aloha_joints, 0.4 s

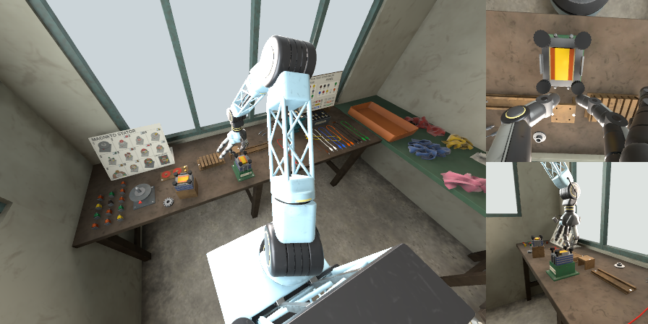R joints 23 41 18 103 -19 40 -82, 717 -114 157, -1 0 -100, 5 100 0, 29, tips 0 -25 176, 30 125 157, 0 27 178, -30 125 157. Torso joints 557. Camera 12 170 925, 59 -27 -76, -42 -91 0
[0.404, 0.717, 0.314, 1.792, -0.328, 0.690, -1.425, 0.19, 0.000, -0.025, 0.176, 0.030, 0.125, 0.157, 0.000, 0.027, 0.178, -0.030, 0.125, 0.157, 0.557]

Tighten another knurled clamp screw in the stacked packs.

[0.437, 0.704, 0.386, 1.855, -0.413, 0.665, -1.629, 0.18, 0.000, -0.027, 0.176, 0.030, 0.125, 0.156, 0.000, 0.024, 0.178, -0.030, 0.124, 0.157, 0.557]
